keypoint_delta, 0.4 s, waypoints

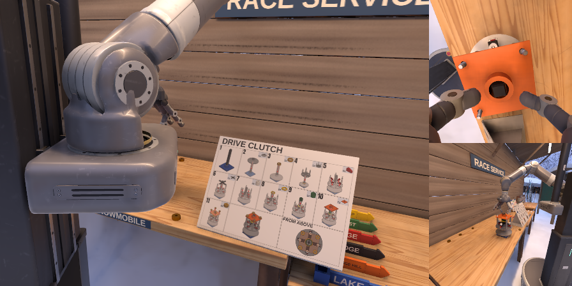R -220 249 1018, 1 100 1, 61 -1 79, 54, tips 0 -40 163, 30 124 157, 0 37 165, -30 125 157. Base. Camera 496, 1 27 96, 100 -5 0

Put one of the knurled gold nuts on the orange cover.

R505484495503500504491502491t500504495i500500500m500495495r500500501 B500500500
